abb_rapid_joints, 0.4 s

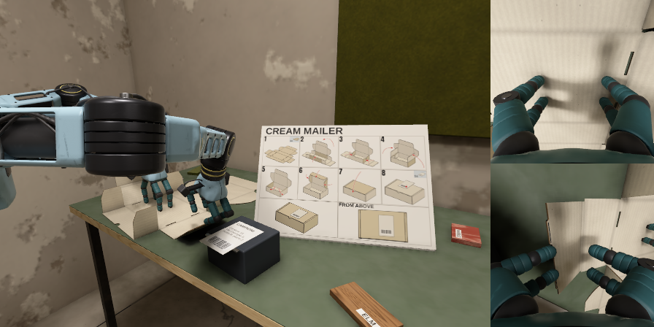R joints 92 62 -104 98 -74 67 121, 478 -243 48, 0 33 -94, -1 94 33, 38, tips 19 -27 111, 19 28 113, -19 28 112, -19 -27 111. L joints 100 15 -118 86 102 -65 -23, 477 34 16, 0 0 -100, -1 100 0, 81, tips 18 49 131, 19 -48 131, -19 -47 131, -19 52 131. Torso joints 614. Base. Camera 90 -826 374, 66 71 -26, 73 -69 -4
T_ROB_R: MoveAbsJ [92.2,61.9,-104.1,98.2,-74.0,67.2,120.8], vmax, fine, tool0;
T_ROB_R: g_MoveTo 38.3;
T_ROB_R: Set_thumb [18.6,-26.7,110.8];
T_ROB_R: Set_index [18.6,27.9,112.7];
T_ROB_R: Set_middle [-18.6,27.9,112.2];
T_ROB_R: Set_ring [-18.6,-26.6,110.8];
T_ROB_L: MoveAbsJ [99.7,15.1,-117.9,86.1,102.2,-65.4,-23.4], vmax, fine, tool0;
T_ROB_L: g_MoveTo 80.8;
T_ROB_L: Set_thumb [18.4,49.4,130.9];
T_ROB_L: Set_index [18.6,-47.6,131.0];
T_ROB_L: Set_middle [-18.6,-46.8,131.1];
T_ROB_L: Set_ring [-18.6,52.1,131.1];
Set_torso [613.5];
Set_base [0.0,0.0,0.0];

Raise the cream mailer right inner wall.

T_ROB_R: MoveAbsJ [93.8,57.3,-102.4,100.1,-73.7,67.6,127.8], vmax, fine, tool0;
T_ROB_R: g_MoveTo 37.7;
T_ROB_R: Set_thumb [18.6,-25.7,110.8];
T_ROB_R: Set_index [18.6,27.9,112.6];
T_ROB_R: Set_middle [-18.6,27.9,112.1];
T_ROB_R: Set_ring [-18.6,-27.0,111.2];
T_ROB_L: MoveAbsJ [98.5,14.3,-118.6,85.1,101.6,-64.6,-23.5], vmax, fine, tool0;
T_ROB_L: g_MoveTo 87.1;
T_ROB_L: Set_thumb [18.6,51.5,131.2];
T_ROB_L: Set_index [18.6,-51.3,131.0];
T_ROB_L: Set_middle [-18.6,-51.0,131.2];
T_ROB_L: Set_ring [-18.6,51.1,131.2];
Set_torso [611.9];
Set_base [0.0,0.1,0.0];
